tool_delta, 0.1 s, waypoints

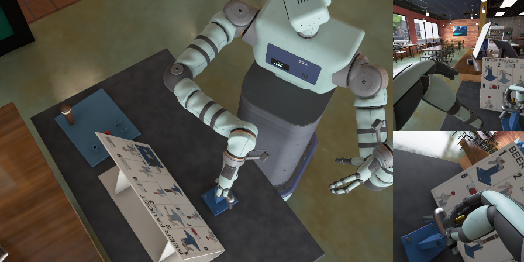R 113 1378 519, 0 100 0, -50 0 -87, 22, tips 12 22 105, 21 57 105, 5 56 105. L 393 1190 492, -77 62 11, 34 26 90, 81, tips 13 10 103, 18 -89 104, 3 -89 105. Base. Camera 1522, 1 89 46, 100 -2 0

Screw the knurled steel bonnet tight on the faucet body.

R500501500499499553503t500498500i500501500m500501500 L500500500 B499499500
